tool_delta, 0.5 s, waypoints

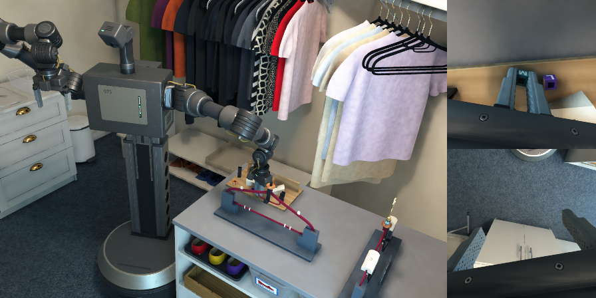R -630 650 1394, 0 100 0, 99 0 -17, 110. L 211 1081 1455, 0 100 0, -60 0 80, 15. Base. Camera 1111, 2 51 86, 100 -4 0

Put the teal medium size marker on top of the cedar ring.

R500500500 L542436336499500492485 B500500500
